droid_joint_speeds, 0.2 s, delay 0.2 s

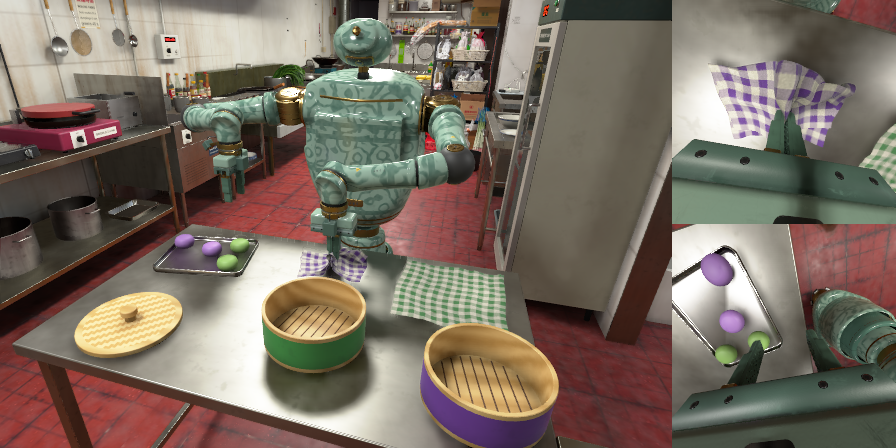R joints 80 71 -67 129 129 -120 9, 387 -303 146, -1 0 -100, -100 1 1, 60. L joints 89 15 -95 93 110 -100 108, 466 22 38, -1 0 -100, 2 100 0, 3. Torso joints 274. Base. Camera 1354 280 554, -87 -25 -42, -28 96 1

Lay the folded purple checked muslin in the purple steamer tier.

[0.00, 0.00, 0.00, 0.00, 0.00, 0.00, 0.00, 0.45, 0.43, 0.40, 0.03, 0.40, 0.44, -0.14, 0.26, 0.96, 0.000, 0.000, 0.000, 0.00]
